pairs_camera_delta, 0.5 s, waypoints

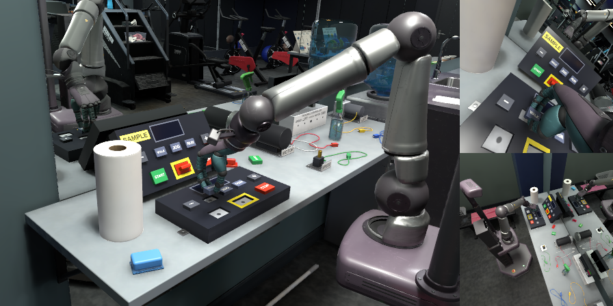R -45 80 1003, -5 93 37, -73 -28 62, 20, tips 16 29 124, 24 64 125, 6 63 125, -10 43 56, -22 42 51. Base. Camera 514, 5 -93 -36

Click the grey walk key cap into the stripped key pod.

position x=-2 y=+7 z=-2 rotation rx=-0.1 ry=-0.4 rz=+0.1 grip=-15 thumb thumb_x=+1 thumb_y=+12 thumb_z=-3 index index_x=-1 index_y=-6 index_z=-2 middle middle_x=+0 middle_y=-7 middle_z=-3 ring ring_x=+0 ring_y=-1 ring_z=+0 little little_x=+1 little_y=+0 little_z=+0 | base forward=+0 left=+0 turn_left=+0.0
